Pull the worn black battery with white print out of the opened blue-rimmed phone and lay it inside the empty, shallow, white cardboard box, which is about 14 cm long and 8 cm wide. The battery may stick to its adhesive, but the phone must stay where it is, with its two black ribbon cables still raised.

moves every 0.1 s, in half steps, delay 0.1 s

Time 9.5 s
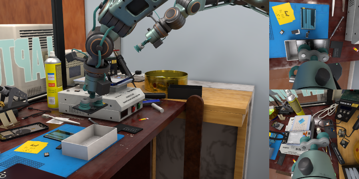C513 R502530547424564514518500598040e607472565 L467562443481596521567497575000e527472391

L495548471
L495528476
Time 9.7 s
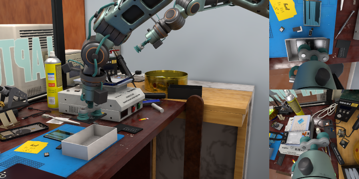C513 R502531549424564513518501598040e607472565 L467568441486598517567497574000e525475392

hold
R499496489
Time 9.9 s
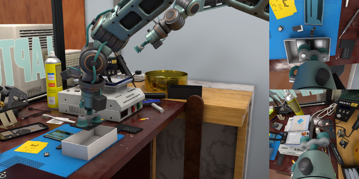C513 R502531549424564513518501598040e607471564 L466571439486598517567497574000e524477390

L499504502
hold
